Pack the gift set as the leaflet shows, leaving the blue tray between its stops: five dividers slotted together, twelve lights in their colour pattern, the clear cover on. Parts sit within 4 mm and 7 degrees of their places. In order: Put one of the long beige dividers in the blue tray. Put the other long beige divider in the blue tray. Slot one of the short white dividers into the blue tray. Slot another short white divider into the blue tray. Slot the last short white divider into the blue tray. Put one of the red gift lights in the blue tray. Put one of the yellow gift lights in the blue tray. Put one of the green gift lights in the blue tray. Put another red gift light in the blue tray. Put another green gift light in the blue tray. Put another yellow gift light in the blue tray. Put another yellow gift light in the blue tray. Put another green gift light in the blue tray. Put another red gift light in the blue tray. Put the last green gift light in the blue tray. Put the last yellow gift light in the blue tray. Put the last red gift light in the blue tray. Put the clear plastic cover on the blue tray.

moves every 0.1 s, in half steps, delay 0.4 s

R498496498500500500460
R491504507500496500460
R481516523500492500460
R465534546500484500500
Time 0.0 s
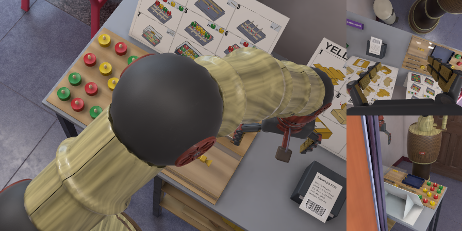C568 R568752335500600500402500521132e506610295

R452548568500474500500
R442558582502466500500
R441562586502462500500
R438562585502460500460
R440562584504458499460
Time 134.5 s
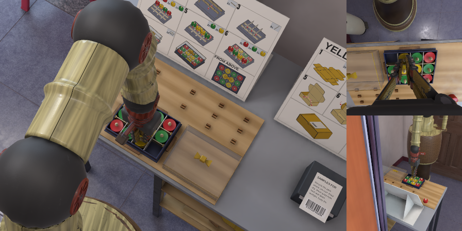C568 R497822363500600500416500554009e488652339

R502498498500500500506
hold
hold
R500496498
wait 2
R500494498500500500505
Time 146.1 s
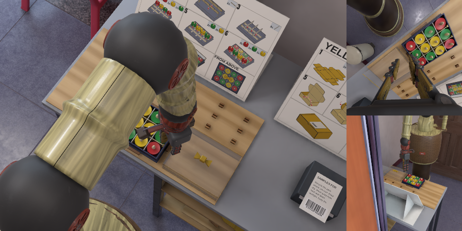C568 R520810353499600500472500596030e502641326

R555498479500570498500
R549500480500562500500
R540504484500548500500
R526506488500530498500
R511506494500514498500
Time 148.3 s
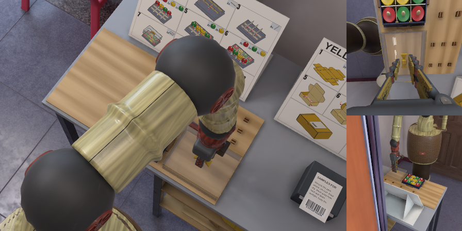C568 R539816346499600500553500585023e517648323

R500476498
R496454501
R485434508
R464436518
R439450538
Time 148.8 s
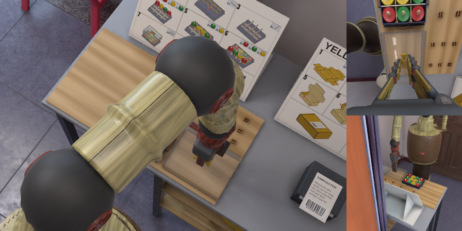C568 R539816346499600500553500585017e516648322

R415468554
R401486564
R399492567
R399498565
R400498562
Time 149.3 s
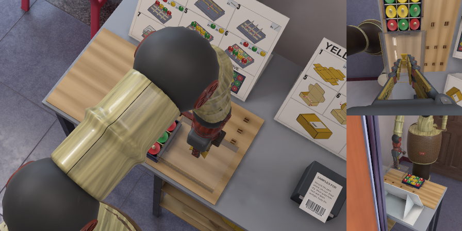C568 R533804350500600500553500585016e508638321

R410508557
R423516549
R448526530
R474526514
R494520503
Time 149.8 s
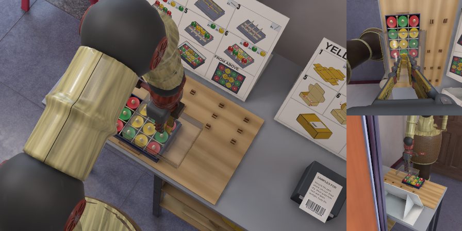C568 R509803366501600499553500585016e492637331

R502510498
hold
hold
hold
R500498500
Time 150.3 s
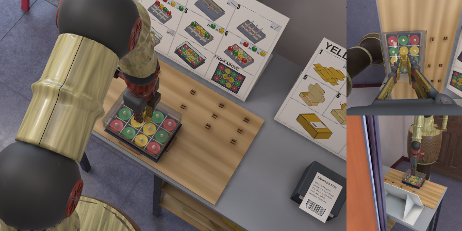C568 R497809374500600500553500585016e485642338

R502502498
R501506496
R501508496
R502506498
R502506498
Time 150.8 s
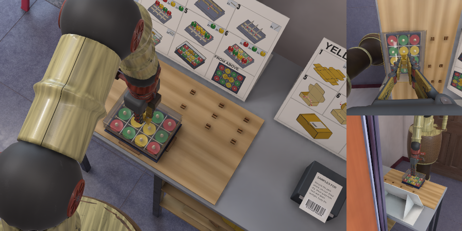C568 R497809374500600500553500585016e486643338

R500506498
R500508498
R500508498
R500508498
R500508498
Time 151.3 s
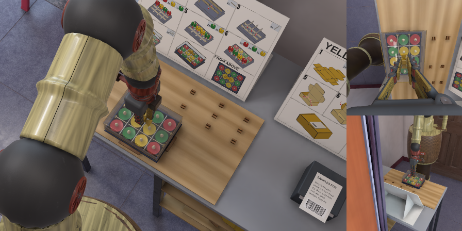C568 R498812373500600500553500585016e486645339

R500508498
R499506496
R502502498
hold
hold
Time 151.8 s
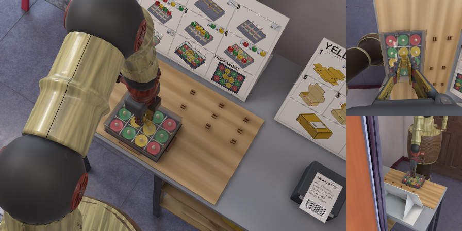C568 R497814374500600500553500585016e487647341

R500498498
hold
R500500498500500500510
R500500498500500500508
hold
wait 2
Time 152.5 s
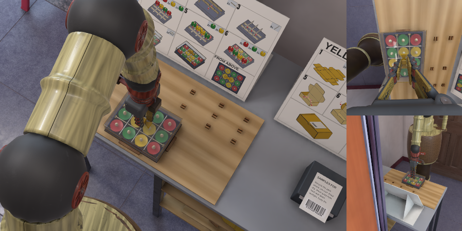C568 R497816373500600500553500585016e487648341

hold
R502484498502500500536
R502464498
R500434498
R500408498
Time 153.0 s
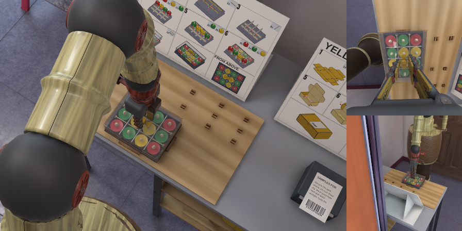C568 R497816374500600500553500585025e487648342

R500394500
R502394500
R500414498
R502436502
R500464500
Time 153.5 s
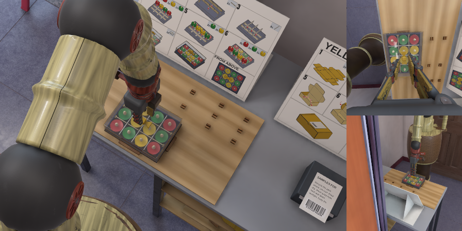C568 R497805373500600501553499585028e485639336

R502482502
hold
hold
R499496496
R499496496
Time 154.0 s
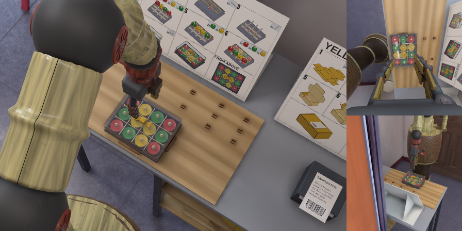C568 R497786374500600501553499585061e481626325

hold
hold
hold
hold
hold
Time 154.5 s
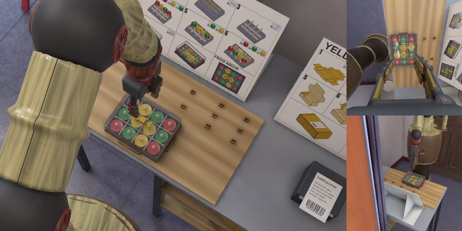C568 R497786373500600500553500585061e481625325

hold
hold
hold
hold
hold
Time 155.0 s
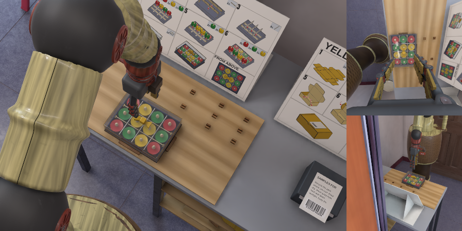C568 R497786373500600500553500585061e481625325

hold
hold
hold
hold
hold
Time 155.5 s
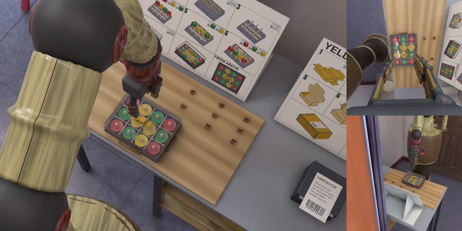C568 R497786373500600500553500585061e481625325

done
